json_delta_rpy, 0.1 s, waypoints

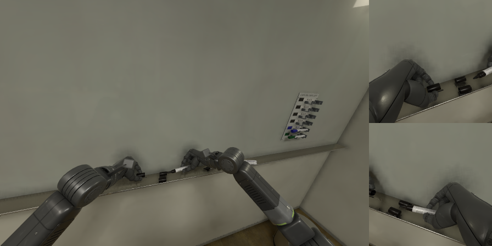R 648 -182 852, 20 53 -82, 97 3 25, 3, tips 15 34 125, 16 58 126, 7 45 63, -10 43 56, -22 41 51. L 643 4 852, 23 -52 -82, -97 -3 -26, 5, tips 16 -32 124, 15 -61 126, 7 -44 66, -10 -42 59, -22 -40 54. Base. Head -17 6. Camera 226 -28 1231, 89 -29 -35, -28 -96 8

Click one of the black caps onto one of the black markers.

{"right": {"position": {"x": -3.8, "y": 20.8, "z": 4.4}, "grip": 0.00, "thumb": {"thumb_x": 0.2, "thumb_y": 12.4, "thumb_z": -4.2}, "index": {"index_x": 2.1, "index_y": -12.0, "index_z": -4.3}, "middle": {"middle_x": 0.0, "middle_y": -0.5, "middle_z": 0.1}, "ring": {"ring_x": -0.3, "ring_y": -0.5, "ring_z": 0.1}, "little": {"little_x": 0.4, "little_y": 0.0, "little_z": 0.0}}, "left": {"position": {"x": -2.3, "y": 13.6, "z": 2.2}, "rotation": {"roll": -0.1, "pitch": -0.2, "yaw": 0.1}, "grip": 0.00, "thumb": {"thumb_x": 0.6, "thumb_y": -4.5, "thumb_z": -1.3}, "index": {"index_x": 1.2, "index_y": 5.3, "index_z": -1.5}, "middle": {"middle_x": -0.2, "middle_y": -0.1, "middle_z": 0.5}, "ring": {"ring_x": 0.3, "ring_y": 0.4, "ring_z": -0.5}, "little": {"little_x": 0.4, "little_y": 0.0, "little_z": 0.2}}, "base": {"forward": 0.1, "left": -0.1, "turn_left": 0.0}, "head": {"pan": 0.3, "tilt": 0.2}}
